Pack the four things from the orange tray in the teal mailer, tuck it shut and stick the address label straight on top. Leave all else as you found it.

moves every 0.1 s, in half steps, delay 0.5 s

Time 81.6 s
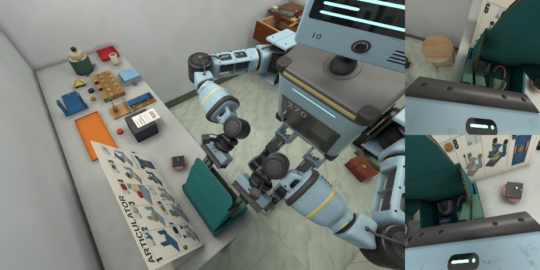C553 R498664330441570460445502584002e497616420 L525664294444570456437499577003e614630267

R506514499489498514500e508446465 L503514505490502512500e448374520
R504512499492498513500e515418448 L504512501490502511500e446386534
R500506500497498508500e514440464 L502506498495502505500e465430527
hold
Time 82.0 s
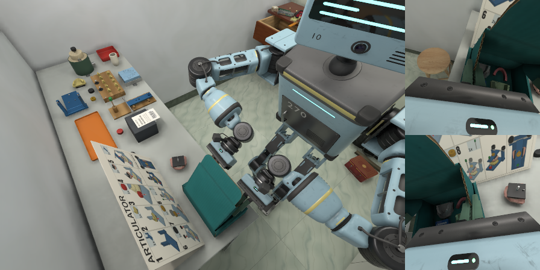C553 R500668331429552452445503584002e497623420 L527668295432551447437497578003e614630267

L498500500500500500500
hold
hold
L498502500500500500517
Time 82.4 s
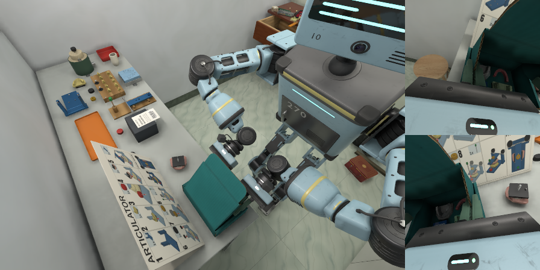C553 R501670332425541448444504583003e499611412 L528670296428541444438497578003e605608272

L498500500
L500500500
hold
L506498503
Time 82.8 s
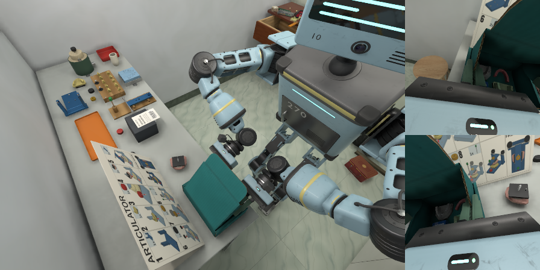C553 R501670332425541448444504583002e499610412 L528670296428541444437497578003e604608272

L524492516
L540482527498504498500e507484497
L544468515496514487500e531456485
L541454497496524477500e561432476
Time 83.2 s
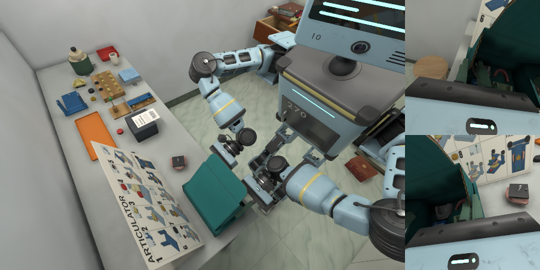C553 R501670332425541448444504583002e499610412 L528670296428541444437497578020e604608272

Re500502500 L534448479495530471500e586418472
L527446472493534468500e602422472
L523444469493536468500e610442476
L521446469493536466500e605468479
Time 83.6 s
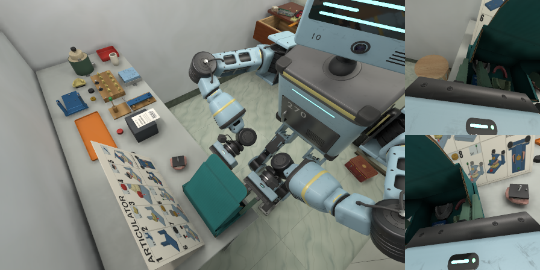C553 R501670332425541448444504583002e499610412 L533668299427541445438497579020e605607272

L513448472493536466500e587478486
L502452478493536468540e557478497
L486456486493536468500e524480504
L473462491493536466500e492482509
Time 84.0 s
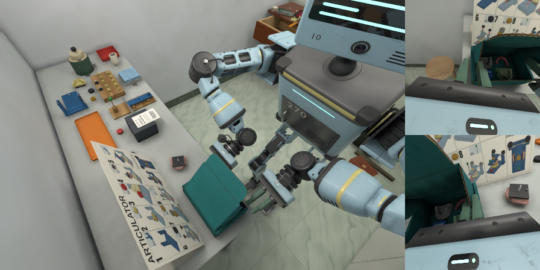C553 R501670332425541448444504583002e499610412 L540658296426553458458512590020e622591266

L458468499493536466500e463478516
L446472505493536468500
L441474510491536466500
L443478515491536466500
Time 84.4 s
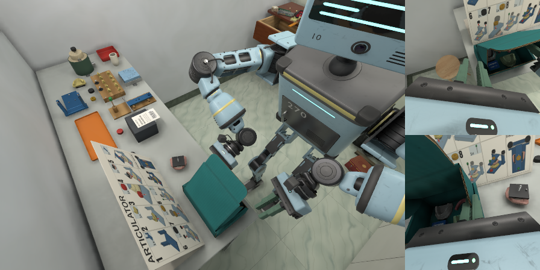C553 R501670332425541448444504583002e499610412 L543646290432569474488524596022e641584263

L447486526493536468500
L454494535493536468500
L458504546493536468500
L461508552493536468500
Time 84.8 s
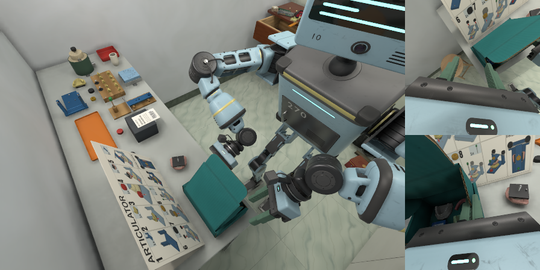C553 R501670332425541448444504583002e499610412 L534638289446583487520528594060e634580266

L465512553493534470500
L470512548494530475500
L475508538495524479500
L483506528496516485500
